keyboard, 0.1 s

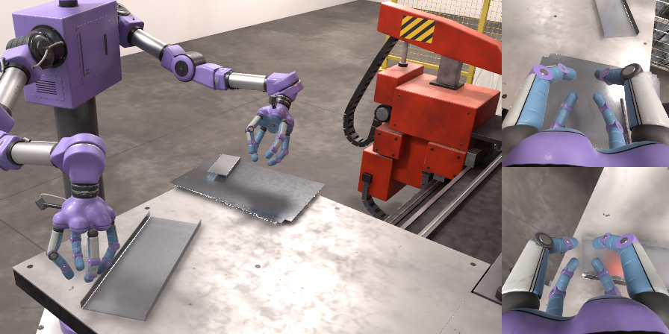R -355 805 1039, -4 97 -22, 84 16 52, 46, tips 0 -33 179, 32 0 178, 0 33 179, -32 -1 178. L 64 765 1597, -31 64 -70, -79 -59 -18, 56, tips 0 38 179, 37 0 179, 0 -38 179, -38 0 178. Camera 898, 2 45 89, 100 -4 0

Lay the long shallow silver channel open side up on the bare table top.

R> r11
